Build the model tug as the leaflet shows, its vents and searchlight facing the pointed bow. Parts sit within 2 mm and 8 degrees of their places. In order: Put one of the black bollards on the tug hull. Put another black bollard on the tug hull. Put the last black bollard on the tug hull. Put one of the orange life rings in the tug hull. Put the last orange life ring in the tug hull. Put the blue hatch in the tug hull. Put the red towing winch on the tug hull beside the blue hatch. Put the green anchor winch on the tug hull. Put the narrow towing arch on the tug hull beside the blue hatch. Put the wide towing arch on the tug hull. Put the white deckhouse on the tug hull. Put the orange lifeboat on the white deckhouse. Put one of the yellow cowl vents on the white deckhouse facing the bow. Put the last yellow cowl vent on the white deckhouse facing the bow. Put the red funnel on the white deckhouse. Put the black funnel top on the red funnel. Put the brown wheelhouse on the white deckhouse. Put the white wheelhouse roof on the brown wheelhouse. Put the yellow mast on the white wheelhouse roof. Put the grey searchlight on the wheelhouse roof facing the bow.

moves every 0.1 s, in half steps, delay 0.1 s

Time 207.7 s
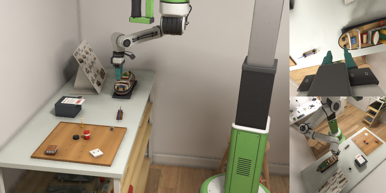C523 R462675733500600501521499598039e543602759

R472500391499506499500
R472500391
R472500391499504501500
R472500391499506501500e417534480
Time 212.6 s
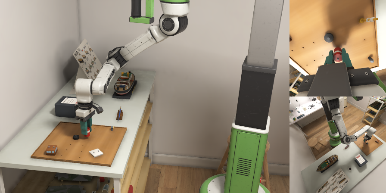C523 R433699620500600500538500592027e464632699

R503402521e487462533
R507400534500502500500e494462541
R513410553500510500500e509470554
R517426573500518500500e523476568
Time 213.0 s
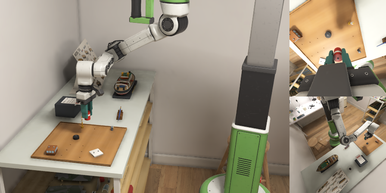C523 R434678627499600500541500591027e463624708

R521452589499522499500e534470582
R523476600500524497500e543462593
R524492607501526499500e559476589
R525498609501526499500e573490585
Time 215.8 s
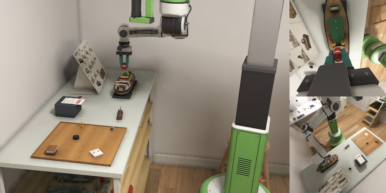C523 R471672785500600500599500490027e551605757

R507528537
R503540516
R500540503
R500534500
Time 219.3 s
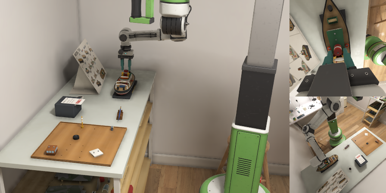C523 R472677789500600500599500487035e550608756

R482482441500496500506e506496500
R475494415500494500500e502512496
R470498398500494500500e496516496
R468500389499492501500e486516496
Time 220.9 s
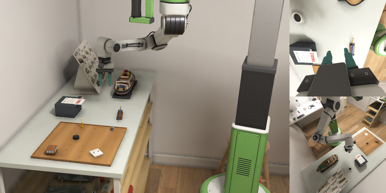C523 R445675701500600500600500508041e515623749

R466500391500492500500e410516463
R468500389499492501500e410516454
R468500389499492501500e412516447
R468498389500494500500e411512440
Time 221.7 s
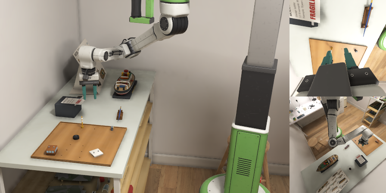C523 R431675654500600500598500519041e477627724

R467504392499492501500e431498417
R467516395500492500500e439500415
R468532399500492500500e451504412
R473556411e469512420
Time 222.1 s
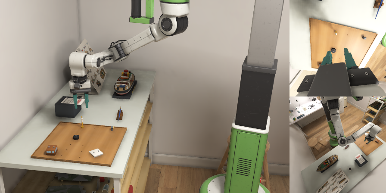C523 R424679631501600501597499525041e464627705

R478578428499498501500e485522433
R485590454e500528452
R493588477e510530469
R496568493e514524485
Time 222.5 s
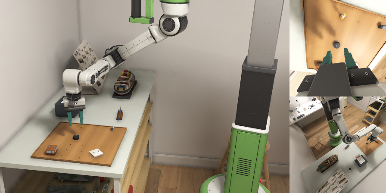C523 R420696619501600500597499525041e462632693

R500548500e512516492
R500524503
hold
hold
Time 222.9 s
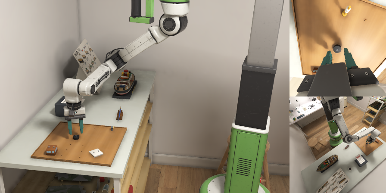C523 R420703619500600500597500525041e464635692

R500498500
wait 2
R499512501
R496524501
R497530500
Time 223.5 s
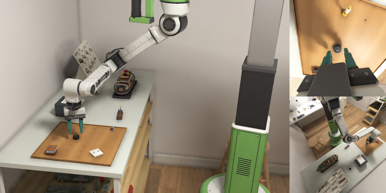C523 R420704620500600500597500525041e464635692

R500526500500500500497
R501518501
R500510500
R500504500
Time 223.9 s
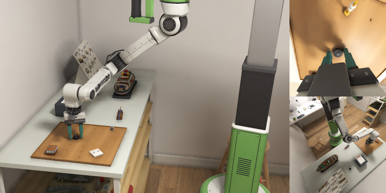C523 R420709620500600500597499525041e465637690

hold
R500500500499500501497
hold
R500500500500500500497
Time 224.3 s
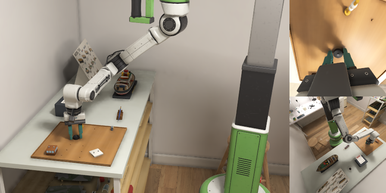C523 R420710620500600500597500525035e466637691

hold
R500498500500500500497
hold
R500498500500500500497
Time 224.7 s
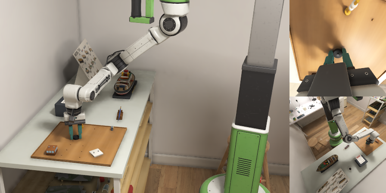C523 R420710619500600500597500525029e466637691

hold
R500496500500500500497
R501480501
R501456501e489484512
R501428504e482472519
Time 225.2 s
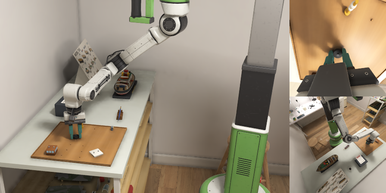C523 R420707620500600500597500525029e465636692

R503408506e482466525
R506394516e484464530
R508392527e490464536
R513398545501498499500e497466548
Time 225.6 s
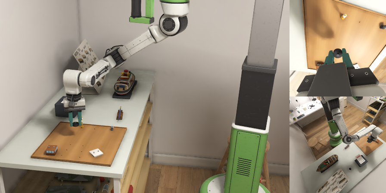C523 R421687622500600500597500525029e462628699

R519410563e508472560
R527436584500498500500e526482576
R532462598e544492584
R533484608501498499500e556492589
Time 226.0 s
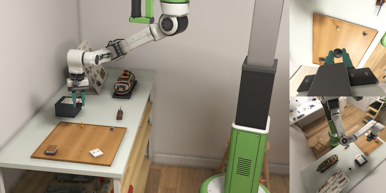C523 R425670637499600500596501527029e467624714

R535496611501496499500e557470596
R535500611e564466595
R534500612500498497500e576480585
R535500611500498497500e584488575
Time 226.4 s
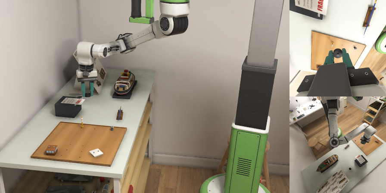C523 R432669660499600500596501529029e481619734

R534500609500498500500e588486568
R534500609500498500500e592484563
R534500609501496499500e592484554
R534500609e592480549
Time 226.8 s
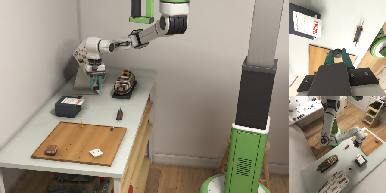C523 R439669684500600500595500530029e501616748

R534498609500498500500e594478542
R534498612500498500500e594476536
R532500611e588474529
R532500611501498499500e582474523
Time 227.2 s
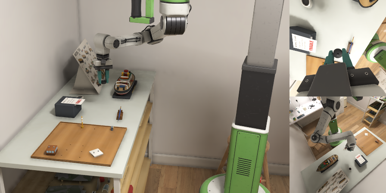C523 R447669708500600500595500532029e521611756

R534498609e577474517
R535498611500498500500e573472512
R534500609500496500500
R534500609
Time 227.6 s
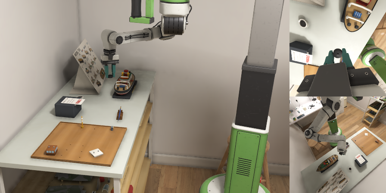C523 R454669732500600500594500534029e537606758

R532498611e554496497
R534498609501498501500
R534500609
R534498609501496499500
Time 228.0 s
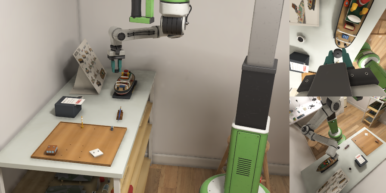C523 R461669755499600500593501536029e548605758

R534498609e517478504
R533500608e514478504
R530500602501498501500e510484502
R525506582e504490502
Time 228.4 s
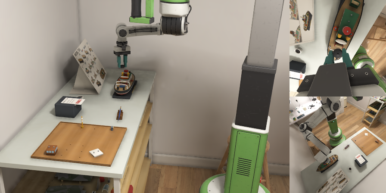C523 R468669779500600500593500537029e551601758

R518514559e496502501
R511524530e496512498
R504528510
R500520500
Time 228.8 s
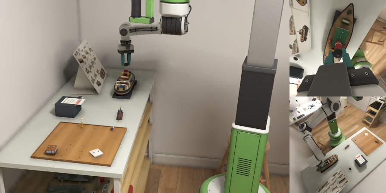C523 R472673790500600500593500538029e551602758

hold
hold
R500498500
hold
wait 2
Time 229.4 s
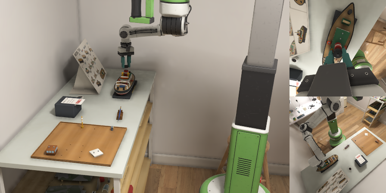C523 R472675790500600500593500538029e551603758

R501510499
R503520500
R503520500
R501512499
R500506500
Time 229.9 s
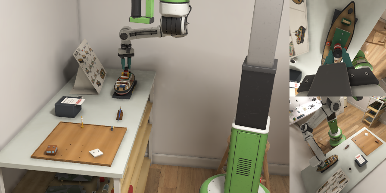C523 R472678790500600500593500538029e551605757

hold
hold
hold
R500502500500500500508
R500504500
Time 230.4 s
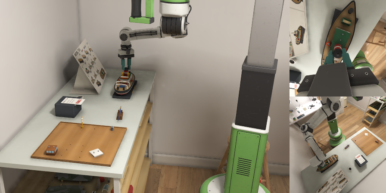C523 R472679790500600500593500538029e550605757

hold
hold
hold
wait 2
R501482499
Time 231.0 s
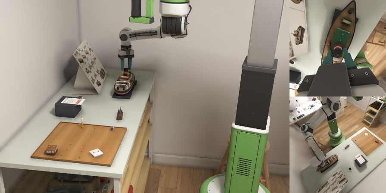C523 R472679790500600500593500538037e550605757

R500466497
R495464483500498500500
R488474463499494499518e501484504
R476486435499490499500e497492503
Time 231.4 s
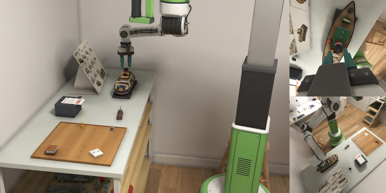C523 R471673786500600500592500540037e551602758

R469494415500486500500e493502501
R464500400500484500500e484508501
R463500396500484500500e479510500
R462500395500482500500e472510501
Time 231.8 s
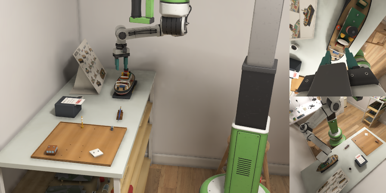C523 R463672766500600501587500549055e548603758

R462500395499482501500
R463500393500482500500
R463500393499482499500
R462500395500482500500e442512498
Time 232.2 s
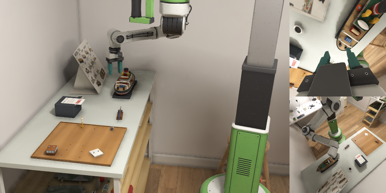C523 R455672743500600501579500561055e539607758

R462500395499484501500e435510497
R462500395499484501500e430512493
R462500395500482500500e423516489
R463498393500482500500e419516484
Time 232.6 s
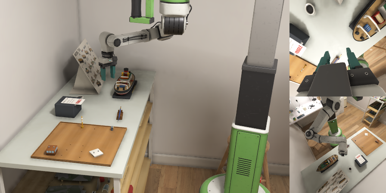C523 R447672720500600501571500570055e525609757

R463500393499482499500e417516480
R462500395500482500500e412514474
R462500395500482500500e410512468
R462498395499484501500e410510463
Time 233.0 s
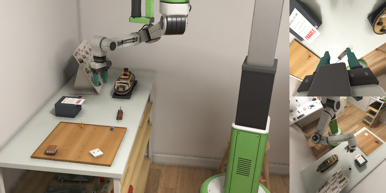C523 R439672698500600501561499579055e505612751

R462498395499484501500
R462500395500482500500
R462500395500482500500
R464500395499482501500e414502437
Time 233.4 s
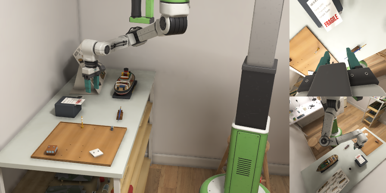C523 R431672675500600501550499586055e486615740

R464500395499484501500e417496435
R462498395500484500500
R462498395500482500500
R463498393499482501500
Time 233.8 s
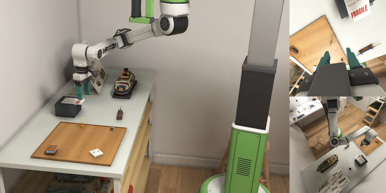C523 R422672652500600501539499592055e468614724

R463500393499482501500e436492415
R462500395500482500500e438486410
R461498397500482500500e445486407
R463498396499484501500e454490404
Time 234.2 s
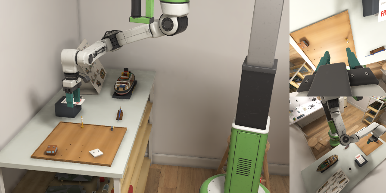C523 R414672629501600501526499596055e455612704

R462498395499484501500e458484400
R463502393499482501500e464484395
R464506395499482501500e472486391
R463520399499482501500e482490390
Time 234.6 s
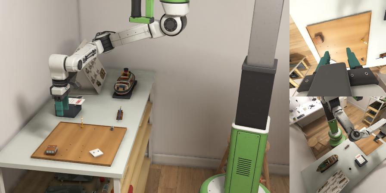C523 R406673606501600500514500599055e447609682

R464538406499484501500
R470560419501490501500
R478580437501494501500
R485588460
